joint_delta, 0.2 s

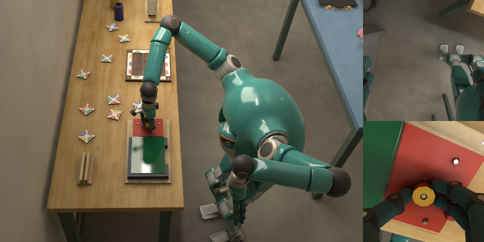R joints 139 64 -124 114 114 -58 142, 447 -181 59, 0 0 -100, 15 -99 0, 23, tips 0 -22 145, 12 18 146, -12 19 146. L joints 58 132 -20 122 -47 91 -62, 298 378 241, 0 0 -100, 0 -100 0, 126, tips 0 75 145, 12 -74 147, -12 -74 147. Torso joints 439. Base. Camera 768 955 1518, -25 -59 -77, -95 31 7

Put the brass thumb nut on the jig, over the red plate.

R474515542503480471234509t500496500i500506500m500505500 L503502499499502501499500 T499 B500500500
